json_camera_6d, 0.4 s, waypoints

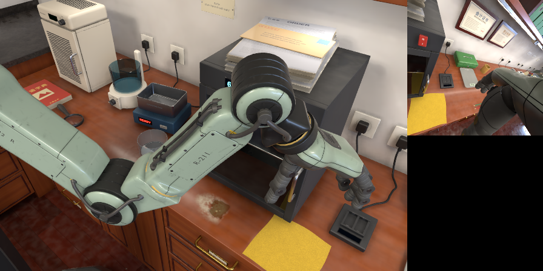R 187 98 552, 0 76 65, 99 -9 11, 115, tips 19 -13 148, 27 125 149, 5 125 150, -16 125 145. Camera 805, 0 -76 -65
{"arm": {"position": [0.187, 0.098, 0.552], "rotation": [-0.141, -0.643, 0.753, 0.990, -0.089, 0.109], "gripper": 0.115, "thumb": [0.019, -0.013, 0.148], "index": [0.027, 0.125, 0.149], "middle": [0.005, 0.125, 0.150], "ring": [-0.016, 0.125, 0.145]}}

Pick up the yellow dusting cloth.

{"arm": {"position": [0.200, 0.142, 0.618], "rotation": [-0.335, -0.611, 0.717, 0.942, -0.214, 0.258], "gripper": 0.111, "thumb": [0.019, -0.009, 0.149], "index": [0.027, 0.120, 0.151], "middle": [0.005, 0.119, 0.150], "ring": [-0.016, 0.121, 0.145]}}
